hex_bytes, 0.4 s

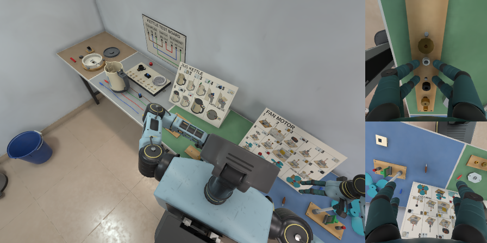R 575 750 151, -2 100 9, -89 -6 44, 112, tips 19 -66 131, 19 66 131, -19 66 131, -19 -66 131. L 170 989 377, 8 99 -7, 66 0 76, 24, tips 19 20 131, 19 -20 131, -19 -20 131, -19 20 131. Base. Camera 1020, 2 83 56, 100 -2 0

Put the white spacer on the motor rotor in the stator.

8008008008008008000008008008008008008008008008008008008007FD800812800800800CD18007E08008008227FF80081A8008007DA801800800800
